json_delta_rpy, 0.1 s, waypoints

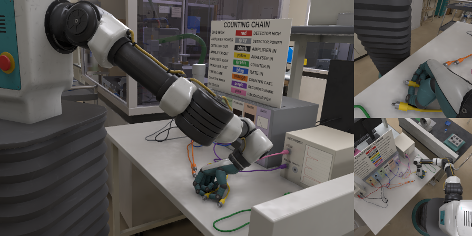R 185 -436 797, -52 11 -85, 26 96 -4, 7, tips 17 28 106, 19 55 108, 6 43 74, -10 40 66, -22 39 60. Base. Camera -589 -635 1266, 90 34 -27, 37 -93 3

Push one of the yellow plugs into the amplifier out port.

{"arm": {"position": {"x": -0.2, "y": -0.1, "z": 3.4}, "rotation": {"roll": 0.0, "pitch": 0.2, "yaw": 0.0}, "grip": 0.00, "thumb": {"thumb_x": 0.5, "thumb_y": 6.3, "thumb_z": -1.9}, "index": {"index_x": 0.7, "index_y": -5.5, "index_z": -2.3}, "middle": {"middle_x": 0.2, "middle_y": 0.1, "middle_z": -0.7}, "ring": {"ring_x": 0.0, "ring_y": 0.4, "ring_z": -0.6}, "little": {"little_x": 0.8, "little_y": 0.3, "little_z": -0.6}}, "base": {"forward": -0.1, "left": -0.4, "turn_left": 0.1}}
